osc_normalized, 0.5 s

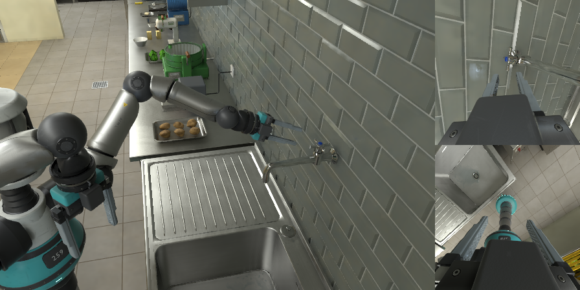R 278 1 1527, 0 0 -100, 0 -100 0, 80. L 424 649 1439, 73 58 -35, -10 -41 -91, 35. Camera 711 -236 2051, -44 68 -59, 84 55 0

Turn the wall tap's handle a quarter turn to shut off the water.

[0.000, 0.000, 0.000, 0.000, 0.000, 0.000, -1.00, -0.334, -0.281, 0.259, -0.001, 0.009, 0.001, -1.00]
